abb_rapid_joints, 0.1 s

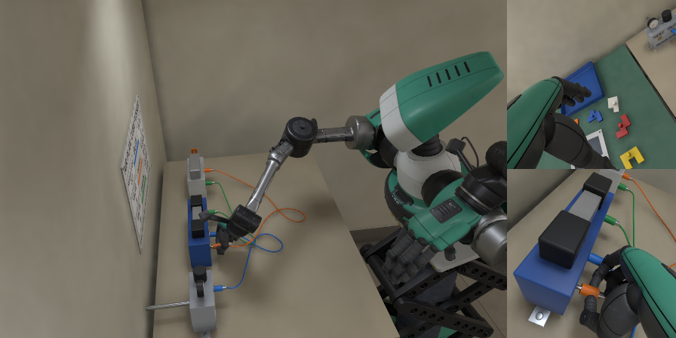R joints 113 5 -114 62 -102 98 -22, 653 -86 37, 33 0 -94, -11 -99 -3, 2, tips 17 34 106, 19 58 108, 7 45 63, -10 43 56, -22 42 51. L joints 16 93 58 110 100 -111 24, 356 402 378, 0 0 -100, -100 0 0, 96, tips 15 12 123, 21 -106 124, 4 -106 125, -13 -107 122, -28 -104 102. Torso joints 154. Base. Camera 752 881 939, -18 -82 -54, -97 23 -3
T_ROB_R: MoveAbsJ [113.4,4.5,-113.7,61.8,-102.2,98.2,-22.2], vmax, fine, tool0;
T_ROB_R: g_MoveTo 1.9;
T_ROB_R: Set_thumb [17.0,34.3,106.0];
T_ROB_R: Set_index [18.9,57.7,107.9];
T_ROB_R: Set_middle [6.6,44.7,63.3];
T_ROB_R: Set_ring [-10.4,42.7,56.5];
T_ROB_R: Set_little [-21.8,41.8,51.2];
T_ROB_L: MoveAbsJ [16.2,92.5,58.2,109.8,100.4,-111.0,23.6], vmax, fine, tool0;
T_ROB_L: g_MoveTo 96.0;
T_ROB_L: Set_thumb [15.0,12.0,123.1];
T_ROB_L: Set_index [21.1,-105.7,124.2];
T_ROB_L: Set_middle [4.0,-106.2,125.3];
T_ROB_L: Set_ring [-12.6,-106.9,121.5];
T_ROB_L: Set_little [-28.2,-104.4,102.2];
Set_torso [154.0];
Set_base [0.0,0.0,0.0];

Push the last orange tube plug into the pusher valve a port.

T_ROB_R: MoveAbsJ [113.0,3.9,-113.7,60.2,-102.3,97.9,-23.0], vmax, fine, tool0;
T_ROB_R: g_MoveTo 0.0;
T_ROB_R: Set_thumb [20.1,52.8,95.2];
T_ROB_R: Set_index [22.4,38.8,95.4];
T_ROB_R: Set_middle [6.6,44.8,63.2];
T_ROB_R: Set_ring [-10.4,43.2,55.4];
T_ROB_R: Set_little [-21.1,41.1,51.3];
T_ROB_L: MoveAbsJ [16.1,92.6,58.1,109.7,100.3,-111.0,23.5], vmax, fine, tool0;
Set_base [0.1,0.0,0.0];
